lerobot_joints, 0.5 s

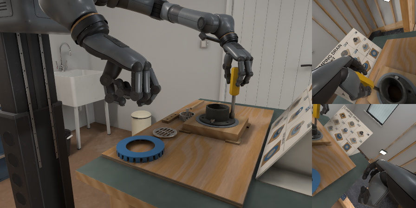R joints 80 86 -98 123 -131 41 -112, 482 -203 205, 1 0 -100, 99 16 1, 9, tips 17 29 107, 25 64 109, 6 44 75, -13 40 67. L joints 47 71 -61 99 80 -39 -2, 622 259 191, 0 0 -100, -78 62 1, 33, tips 17 -22 123, 26 -71 125, 6 -72 125, -13 -40 66. Torso joints 859. Base. Camera 690 -535 319, -41 87 -27, 91 42 0
{"right_j1.pos": 79.7, "right_j2.pos": 86.0, "right_j3.pos": -98.4, "right_j4.pos": 122.9, "right_j5.pos": -131.5, "right_j6.pos": 40.9, "right_j7.pos": -112.2, "right_grip.pos": 9, "right_thumb_x.pos": 17.0, "right_thumb_y.pos": 28.6, "right_thumb_z.pos": 107.5, "right_index_x.pos": 25.5, "right_index_y.pos": 64.0, "right_index_z.pos": 109.3, "right_middle_x.pos": 5.6, "right_middle_y.pos": 43.9, "right_middle_z.pos": 75.0, "right_ring_x.pos": -13.1, "right_ring_y.pos": 40.4, "right_ring_z.pos": 66.8, "left_j1.pos": 47.1, "left_j2.pos": 70.9, "left_j3.pos": -61.2, "left_j4.pos": 98.9, "left_j5.pos": 79.8, "left_j6.pos": -38.9, "left_j7.pos": -1.5, "left_grip.pos": 35, "left_thumb_x.pos": 16.6, "left_thumb_y.pos": -22.0, "left_thumb_z.pos": 123.1, "left_index_x.pos": 25.7, "left_index_y.pos": -71.3, "left_index_z.pos": 124.7, "left_middle_x.pos": 5.6, "left_middle_y.pos": -72.1, "left_middle_z.pos": 124.8, "left_ring_x.pos": -13.1, "left_ring_y.pos": -40.0, "left_ring_z.pos": 66.3, "t1.pos": 858.9, "forward.pos": 0.0, "left.pos": 0.0, "turn_left.pos": 0.0}

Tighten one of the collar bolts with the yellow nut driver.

{"right_j1.pos": 79.7, "right_j2.pos": 86.0, "right_j3.pos": -98.4, "right_j4.pos": 122.7, "right_j5.pos": -131.3, "right_j6.pos": 40.7, "right_j7.pos": -112.4, "right_grip.pos": 9, "right_thumb_x.pos": 16.9, "right_thumb_y.pos": 28.6, "right_thumb_z.pos": 107.4, "right_index_x.pos": 25.6, "right_index_y.pos": 64.1, "right_index_z.pos": 109.5, "right_middle_x.pos": 5.6, "right_middle_y.pos": 43.9, "right_middle_z.pos": 75.1, "right_ring_x.pos": -13.2, "right_ring_y.pos": 40.4, "right_ring_z.pos": 66.9, "left_j1.pos": 38.3, "left_j2.pos": 62.8, "left_j3.pos": -56.0, "left_j4.pos": 105.1, "left_j5.pos": 31.7, "left_j6.pos": -62.4, "left_j7.pos": 71.5, "left_grip.pos": 35, "left_thumb_x.pos": 16.5, "left_thumb_y.pos": -22.2, "left_thumb_z.pos": 123.1, "left_index_x.pos": 26.1, "left_index_y.pos": -70.8, "left_index_z.pos": 124.7, "left_middle_x.pos": 5.6, "left_middle_y.pos": -72.5, "left_middle_z.pos": 124.8, "left_ring_x.pos": -13.2, "left_ring_y.pos": -40.1, "left_ring_z.pos": 66.7, "t1.pos": 858.3, "forward.pos": -0.1, "left.pos": 0.0, "turn_left.pos": 0.0}
